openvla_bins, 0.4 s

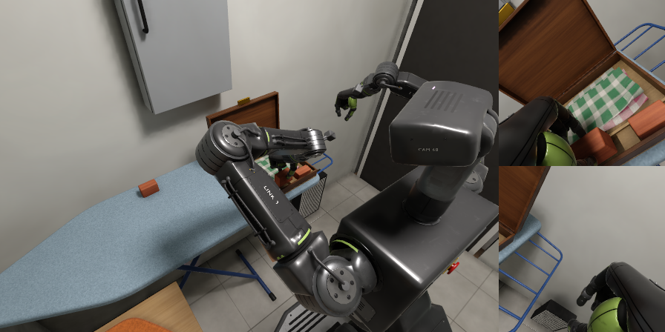R 362 -195 1069, 1 74 67, -58 -54 61, 10, tips 15 29 124, 16 64 125, 7 44 74, -10 40 66, -21 39 59. L 118 21 943, 0 74 67, 58 55 -60, 14, tips 15 -26 124, 15 -66 125, 7 -44 63, -10 -42 56, -22 -42 51. Base. Camera 1626, -1 -74 -67

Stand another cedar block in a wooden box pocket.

128 128 128 128 128 128 27 128 128 128 128 128 128 128 128 128 128 128 128 128 128 128 129 128 129 128 128 128 0 128 128 128 128 128 128 128 128 128 128 128 128 128 128 128 128 128 128
